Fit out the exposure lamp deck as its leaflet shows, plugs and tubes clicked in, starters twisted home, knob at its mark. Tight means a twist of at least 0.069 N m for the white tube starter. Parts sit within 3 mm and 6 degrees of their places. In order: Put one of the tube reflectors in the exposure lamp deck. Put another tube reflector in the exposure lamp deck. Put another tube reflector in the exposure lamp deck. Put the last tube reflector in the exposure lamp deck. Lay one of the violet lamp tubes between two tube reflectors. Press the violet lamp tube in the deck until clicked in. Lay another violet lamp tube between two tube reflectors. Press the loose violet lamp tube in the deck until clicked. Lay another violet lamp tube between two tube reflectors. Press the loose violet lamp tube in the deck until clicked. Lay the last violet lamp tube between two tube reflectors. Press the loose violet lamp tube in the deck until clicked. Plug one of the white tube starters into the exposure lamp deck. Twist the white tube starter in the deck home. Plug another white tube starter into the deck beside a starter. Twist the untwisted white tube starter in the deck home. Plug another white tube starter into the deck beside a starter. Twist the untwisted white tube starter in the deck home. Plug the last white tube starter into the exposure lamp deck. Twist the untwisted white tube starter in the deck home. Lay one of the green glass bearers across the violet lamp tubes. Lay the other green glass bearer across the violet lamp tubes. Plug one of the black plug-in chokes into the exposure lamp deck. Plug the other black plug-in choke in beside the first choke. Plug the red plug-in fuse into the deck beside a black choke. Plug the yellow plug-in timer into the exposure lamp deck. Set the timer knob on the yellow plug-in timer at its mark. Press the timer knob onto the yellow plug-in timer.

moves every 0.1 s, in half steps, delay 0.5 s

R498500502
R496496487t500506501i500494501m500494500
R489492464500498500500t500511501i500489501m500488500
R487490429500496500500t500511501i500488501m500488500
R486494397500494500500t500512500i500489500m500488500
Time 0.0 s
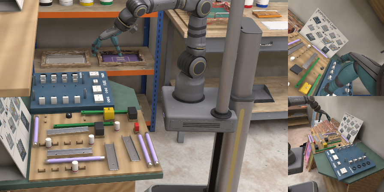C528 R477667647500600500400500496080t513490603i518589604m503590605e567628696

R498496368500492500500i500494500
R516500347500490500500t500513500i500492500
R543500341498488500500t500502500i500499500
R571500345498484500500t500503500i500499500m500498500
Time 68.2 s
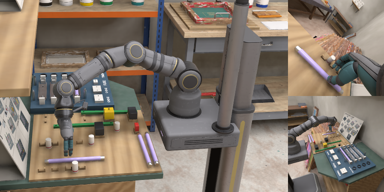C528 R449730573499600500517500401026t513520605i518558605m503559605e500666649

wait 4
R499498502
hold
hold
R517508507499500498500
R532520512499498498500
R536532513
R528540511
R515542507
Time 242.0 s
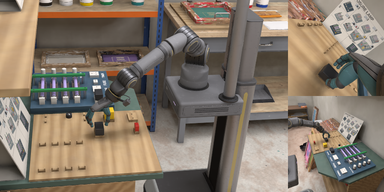C528 R472731621500600500402500482043t513511604i518567605m503568605e554658676

R499500502t500506500i500495500m500495500
Rt500511500i500489500m500489500
R499502502t500506500i500497500m500498500
Rt502520495i500488497m500494498
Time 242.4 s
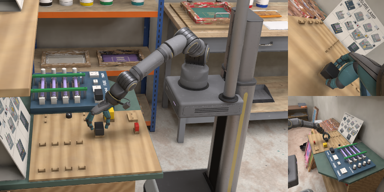C528 R472733621500600500402500482043t513511604i518567605m503568605e554659675

Rt504535486i499479493m501490496
R499496502t505542478i499472488m501485494
R499476502t505540479i499472489
R497452503t505541478i498470488m500483494
R496418513
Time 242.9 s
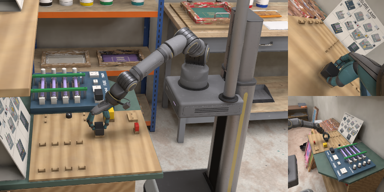C528 R472733621500600500402500482032t513517605i518562605m503562605e554659675

R494394532i495472488
R490392572t507540479i496473489m499484494e520430550
R485406615t508537482i496476491m500485495e522420570
R480438653t508535484i499477492m500486496
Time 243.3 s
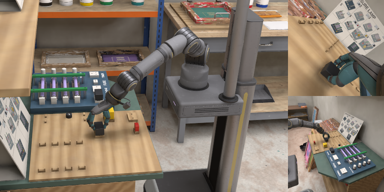C528 R472731621500600500402500482027t513520604i522560605m505561605e554658676

R477468675t505534485m501488496
R478488686t503533486i499478492m500489496
R478496688t502531487i499479493m500490497
R478498686t501530488
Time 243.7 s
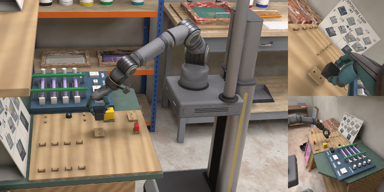C528 R471717627500600500402500482027t511520604i515560605m503561605e556652680

R479498682i500480494
R480498672i500479493
R480502659
R482510639t501531487m501489496
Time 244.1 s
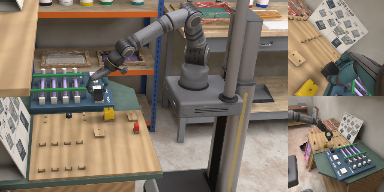C528 R467711655500600500402500482027t515520604i517560605m503560605e558639695

R484520619
R489536591
R493546565
R496552539
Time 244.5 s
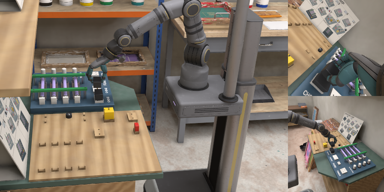C528 R464712686500600500402500482027t514520604i517560605m503560605e558632713

R498546520
R498530508
hold
R500504500
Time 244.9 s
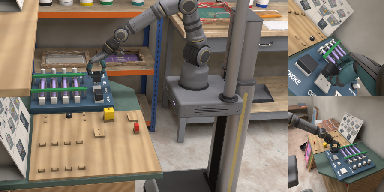C528 R462715702500600500402500482027t513520604i517560605m503560605e556631717

hold
hold
R499498502
hold
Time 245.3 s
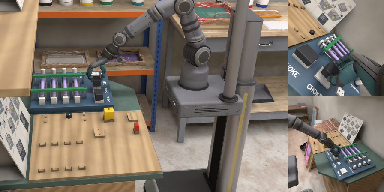C528 R461723705500600500402500482027t513520604i517560605m503560605e552633718

hold
R500506500502496501500
R502516501506492502500
R502520501t501532487i500478493
R502518501
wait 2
